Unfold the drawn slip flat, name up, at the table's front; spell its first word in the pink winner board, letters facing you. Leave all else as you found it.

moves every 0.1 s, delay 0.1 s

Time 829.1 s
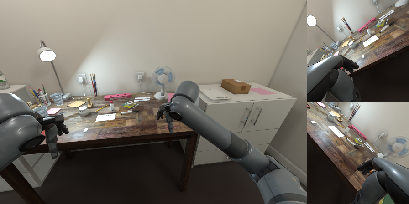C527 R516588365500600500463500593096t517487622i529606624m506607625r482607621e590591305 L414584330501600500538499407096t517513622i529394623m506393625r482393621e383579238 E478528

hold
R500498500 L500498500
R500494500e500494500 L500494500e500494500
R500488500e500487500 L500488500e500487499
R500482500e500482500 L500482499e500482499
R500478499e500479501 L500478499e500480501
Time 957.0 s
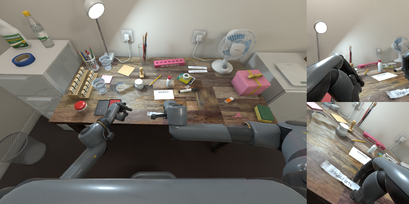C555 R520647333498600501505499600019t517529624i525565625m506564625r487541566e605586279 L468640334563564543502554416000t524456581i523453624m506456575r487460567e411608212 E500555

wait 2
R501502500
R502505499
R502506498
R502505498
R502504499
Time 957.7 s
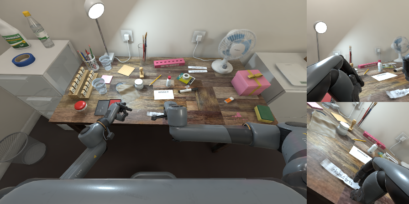C555 R521649333498600501505499600019t517529624i525565625m506564625r487541566e605586278 L468640334563564543502554416000t524456581i523453624m506456575r487460567e411608212 E500555

R502504500
R503505500
R503505499
R503504499
R502502499
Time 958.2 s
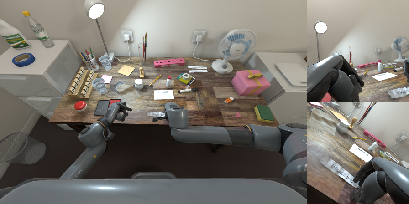C555 R522652332498600501505499600019t517529624i525565625m506564625r487541566e606587276 L468640334563564543502554416000t524456581i523453624m506456575r487460567e411608212 E500555

R501502500
R500502500
R500500500
Rt500500499
hold
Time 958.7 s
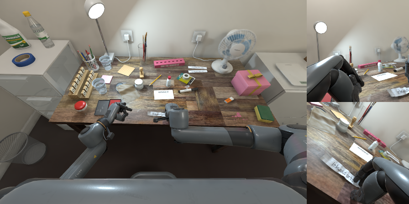C555 R523652332498600501505499600018t517529624i525565625m506564625r487541566e606587276 L468640334563564543502554416000t524456581i523453624m506456575r487460567e411608212 E500555

hold
hold
hold
hold
R500501500
hold
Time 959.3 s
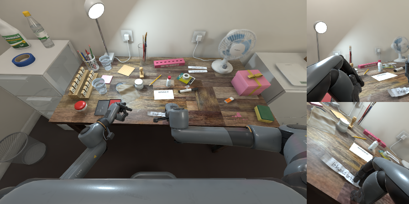C555 R523652332498600501505499600019t517529623i525565625m506564625r487541566e606587276 L468640334563564543502554416000t524456581i523453624m506456575r487460567e411608212 E500555

hold
R500498500t500499501
R500494500
R500488500
R500484500
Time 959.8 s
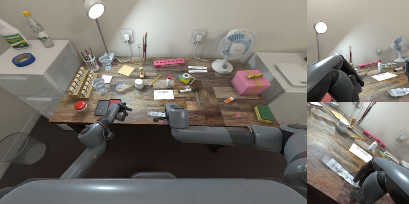C555 R523649332498600502505499600020t517528624i525565625m506564625r487541566e607586276 L468640334563564543502554416000t524456581i523453624m506456575r487460567e411608212 E500555

R501481500
R501480500
R500487499500500499500
hold
hold
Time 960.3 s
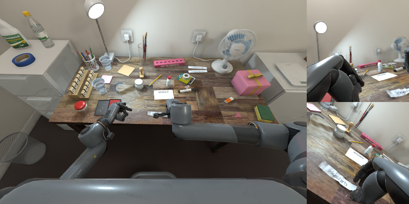C555 R523642332499600502505498600020t517528624i525565625m506564625r487541566e608584277 L468640334563564543502554416000t524456581i523453624m506456575r487460567e411608212 E500555

hold
R503497501501498501500 L499492494
R506492501501495502500 L496484486
R508488500501492502500 L491479478
R511486500502489502500 L484478473
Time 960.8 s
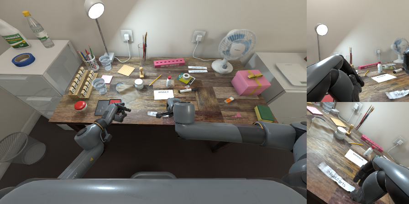C555 R525638333496600503496497600020t517528624i525565625m506564625r487541566e612580275 L465633327563565543502554416000t524456581i523453624m506456575r487460567e407604206 E500555

R513485500503488503500e521472488 L475482471
R514483501503487504500e520469486 L469488470
R514482501502486504500 L465492471
R514482501502486503500 L463494471
R514482501503487503500 L462495471
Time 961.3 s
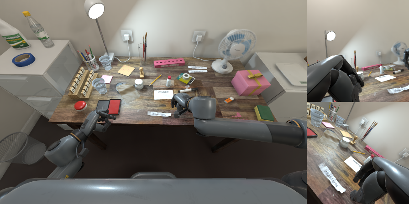C555 R532630333490599506473492596020t517528624i525565625m506564625r487541566e622563267 L449627312563565543503554416000t524456581i523453624m506456575r487460567e405589189 E500555

R515482502503487504500 L462495472
R515483501502487504500 L462495472
R514483501502487503500 L463495472e507479481
R512485501502489503500 L466496474e507482484
R509488501501491503500 L470497478e504485490
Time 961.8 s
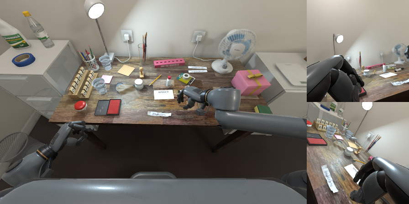C555 R539620334482598507451485586020t517528624i525565625m506564625r487541566e627547258 L429624296563565543502554416000t524456581i523453624m506456575r487460567e408575177 E500555

R507491501501493502500 L477498484e503489493
R505494501501495501500 L484498489
R503497500 L492499494
hold
hold
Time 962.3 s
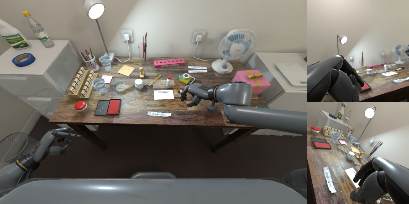C555 R542617334479598507445483582020t517528624i525565625m506564625r487541566e628542256 L421623291563565543503554416000t524456581i523453624m506456575r487460567e409572174 E500555

hold
B500500503
B500500512
B500500527
R499500501 B500500542
R498500501500499500500 L499500499 B500500553
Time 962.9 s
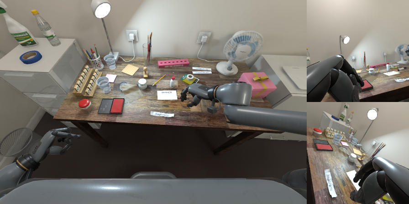C555 R541617334479598507445483582020t517528624i525565625m506564625r487541566e628542254 L421623291563565543503554416000t524456581i523453624m506456575r487460567e408572176 E500555

B500500561
B500500567
B500500572
L499500500 B500500574
B500500573
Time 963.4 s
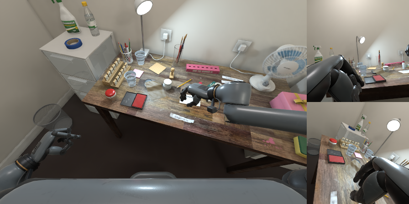C555 R541617334479598507445483581020t517528624i525565625m506564625r487541566e627542257 L421623291563565543503554416000t524456581i523453624m506456575r487460567e409572174 E500555

B500500570
B500500564
B500500555
L501500500 B500500544
B500500532
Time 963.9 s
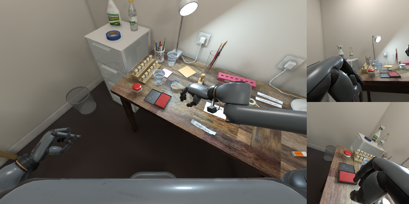C555 R541617334479598506445483581020t517528624i525565625m506564625r487541566e628542257 L421623291563564543503554416000t524456581i523453624m506456575r487460567e409572174 E500555

B500500519
R501500500 B502500506
R502500499 L501500501 B510500500
B523500498
R500501503 B537500499
